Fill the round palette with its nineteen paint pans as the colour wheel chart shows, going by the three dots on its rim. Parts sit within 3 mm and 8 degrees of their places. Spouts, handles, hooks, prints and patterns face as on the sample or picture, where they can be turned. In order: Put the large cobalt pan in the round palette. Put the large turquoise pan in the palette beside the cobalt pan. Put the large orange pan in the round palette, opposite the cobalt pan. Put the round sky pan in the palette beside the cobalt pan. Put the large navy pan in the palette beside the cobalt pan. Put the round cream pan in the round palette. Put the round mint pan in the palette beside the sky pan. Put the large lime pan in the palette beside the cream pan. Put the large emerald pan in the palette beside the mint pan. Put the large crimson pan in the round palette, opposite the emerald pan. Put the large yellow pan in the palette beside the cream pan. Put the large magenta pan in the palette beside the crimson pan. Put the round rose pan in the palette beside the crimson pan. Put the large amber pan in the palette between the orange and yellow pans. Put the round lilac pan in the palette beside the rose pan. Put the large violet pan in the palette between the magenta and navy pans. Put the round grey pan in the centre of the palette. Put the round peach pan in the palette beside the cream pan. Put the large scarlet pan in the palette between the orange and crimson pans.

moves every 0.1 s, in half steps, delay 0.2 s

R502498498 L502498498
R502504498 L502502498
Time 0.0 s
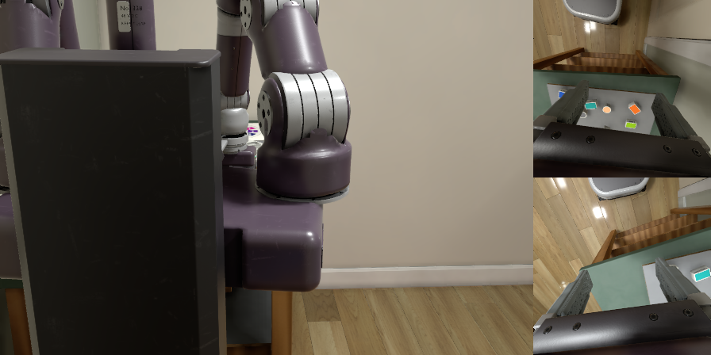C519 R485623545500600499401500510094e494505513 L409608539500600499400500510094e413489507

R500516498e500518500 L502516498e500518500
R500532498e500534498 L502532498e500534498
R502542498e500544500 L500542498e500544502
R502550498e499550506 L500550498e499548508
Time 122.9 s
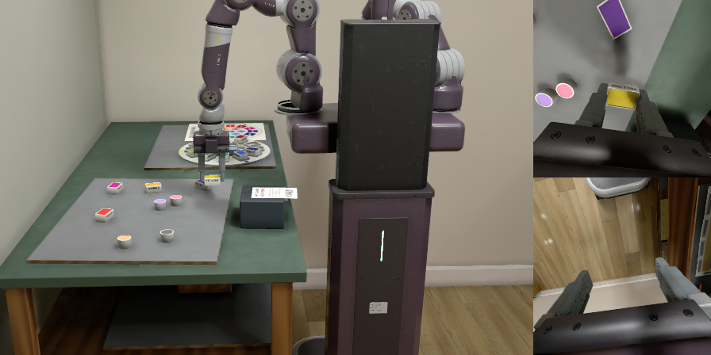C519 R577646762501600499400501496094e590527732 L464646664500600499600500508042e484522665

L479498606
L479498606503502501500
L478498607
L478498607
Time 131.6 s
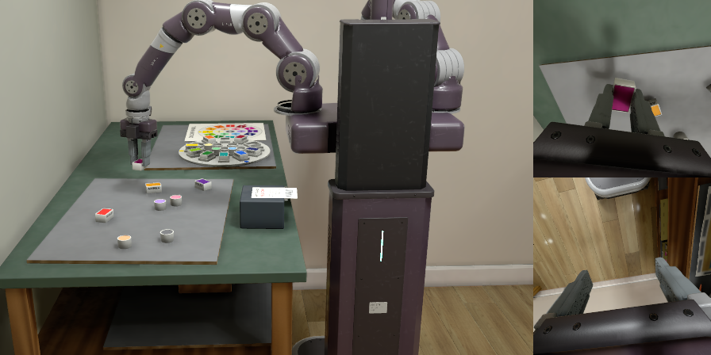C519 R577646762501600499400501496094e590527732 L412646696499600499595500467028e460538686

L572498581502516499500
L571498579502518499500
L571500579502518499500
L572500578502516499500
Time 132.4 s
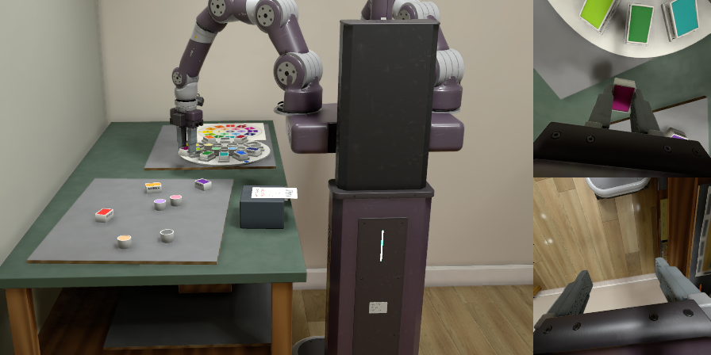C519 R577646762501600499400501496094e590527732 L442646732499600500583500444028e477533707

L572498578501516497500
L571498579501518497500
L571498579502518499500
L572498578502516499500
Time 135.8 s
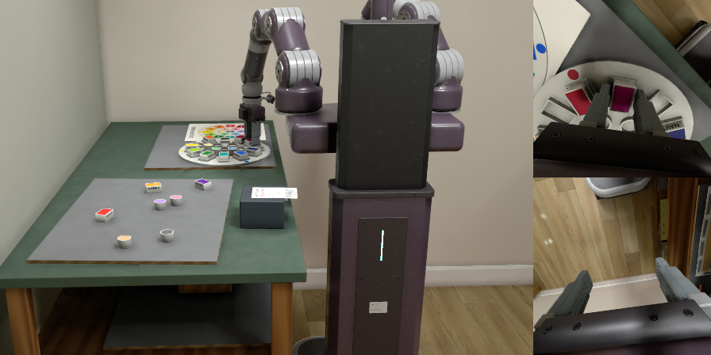C519 R577646762501600499400501496094e590527732 L490656787500600500553500415036e504549739

L483464456500498500500
L474478434500498500508
L466490416500498500500
L462496406498496501500
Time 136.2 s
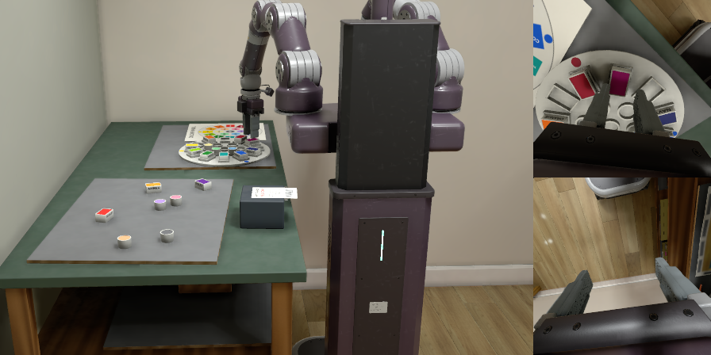C519 R577646762500600499400500496094e590527732 L488648782500600500554500416036e503541735

L460498403498496501500
L460500403498496501500
L460500403
L461498400497496499500
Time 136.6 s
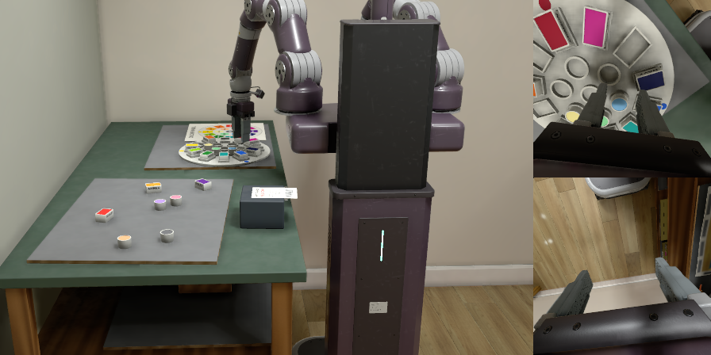C519 R577646762501600499400500496094e590527732 L480647763500600501556501417044e498533724

L462498401
L460500403498496501500
L460500403
L461498400498496501500
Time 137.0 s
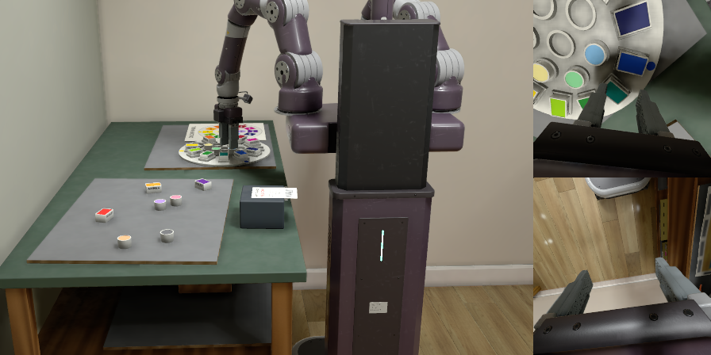C519 R577646762501600499400500496094e590527732 L471647742501600500558500418044e492528714

L461498400
L462500401498496501500
L464500400
L466498399497496502500
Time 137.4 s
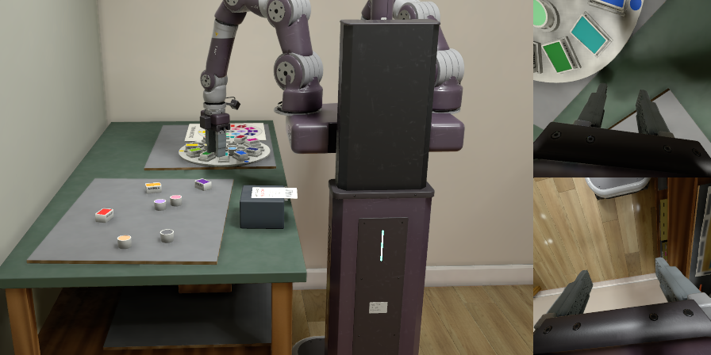C519 R577646762500600499400500496094e590527732 L462647720501600501560500420044e485526702

L467498398
L467498398498498501500
L469498397498496501500
L471498396
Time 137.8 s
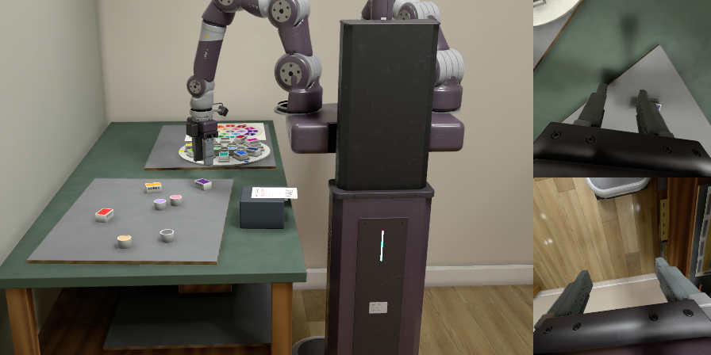C519 R577646762500600499400500496094e590527732 L454647699501600501562500422044e479525689

L472498395497496502500
L473498397
L475498396498496501500
L477502399
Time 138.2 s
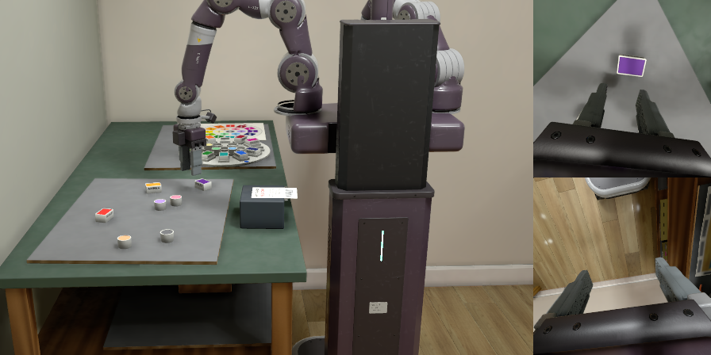C519 R577646762501600499400500496094e590527732 L448647677500600501565501424044e476525675

L478510408497496499500
L483516433
L491522466
L497520488
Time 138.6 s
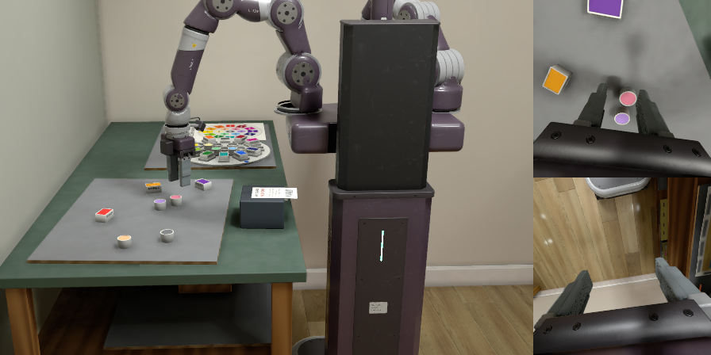C519 R577646761500600499400500496094e590527732 L443648656501600501567501425044e473528661

hold
hold
hold
hold
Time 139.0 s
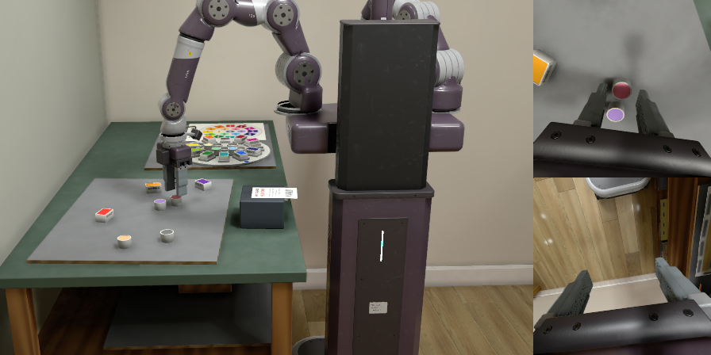C519 R577646762501600499400501496094e590527732 L441652651501600500567500426044e470531659

hold
hold
L500500500
hold
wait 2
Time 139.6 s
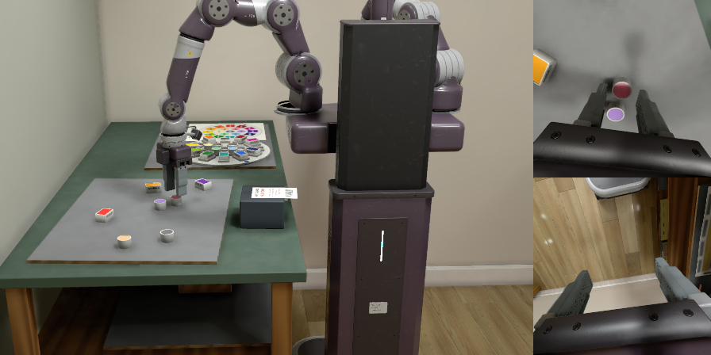C519 R577646762501600499400501496094e590527732 L441652651501600500567500426044e470531659

L503506501
L504516500
L503520498
L502520499
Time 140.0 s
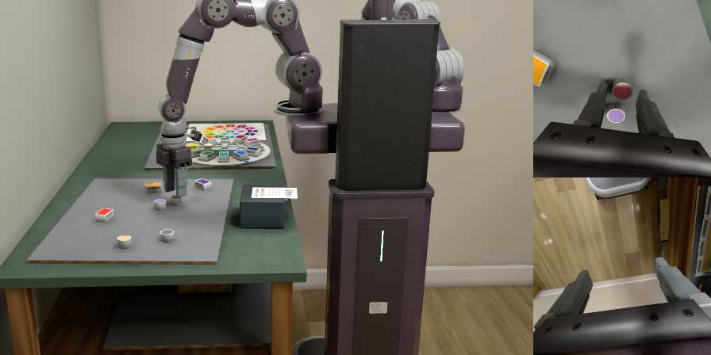C519 R577646762501600499400500496094e590527732 L441653652500600500567500426044e470532659

L502516499
L500508500
hold
hold
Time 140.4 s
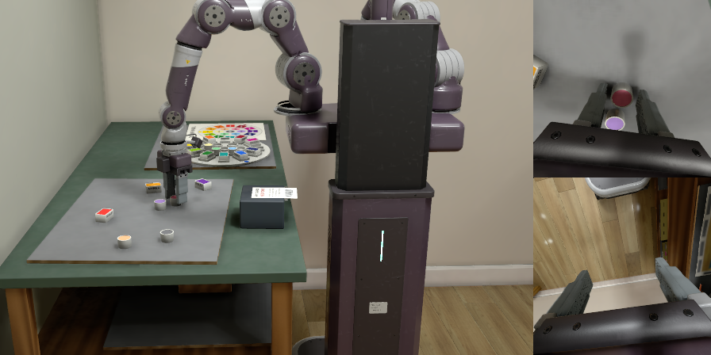C519 R577646761501600499400501496094e590527732 L441658651501600500567500426044e468535658

L502498499501500502482
hold
hold
hold
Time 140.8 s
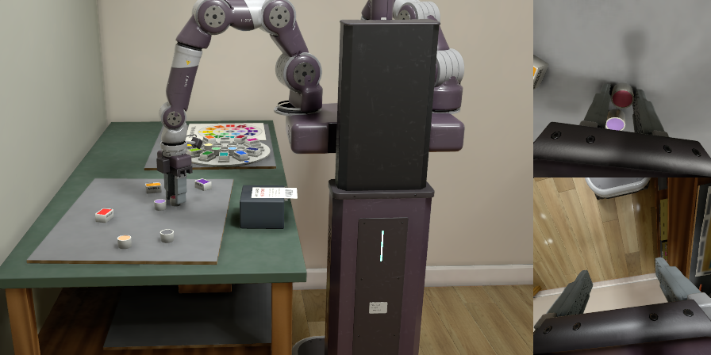C519 R577646762501600499400501496094e590527732 L441658652500600501567500426030e468536658

L502496499
L502484499498500501495
L504470502
L506452515500500500500
L512444535
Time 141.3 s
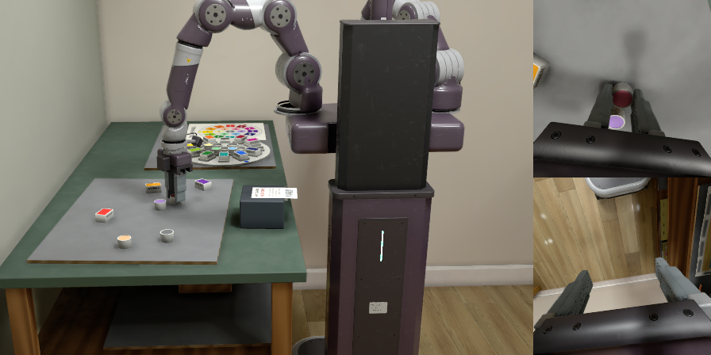C519 R577646761501600499400501496094e590527732 L441656651499600500567500426030e469535658

L518458566
L524482591
L525496604
L526500606
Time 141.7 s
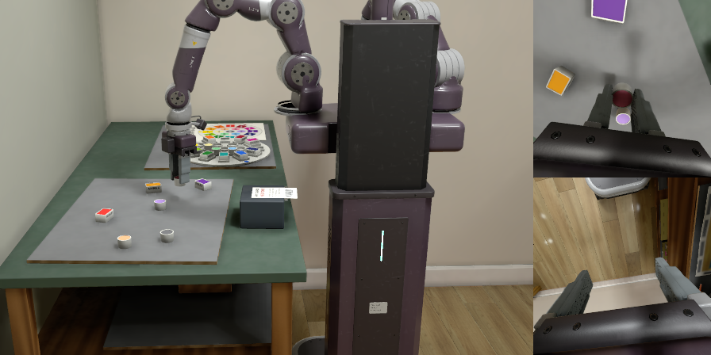C519 R577646761501600500400501496094e590527732 L444646662499600499567500426030e474526665

Re498500501 L528500605e518500561
L529498606
L529498606504500500500
L529500606
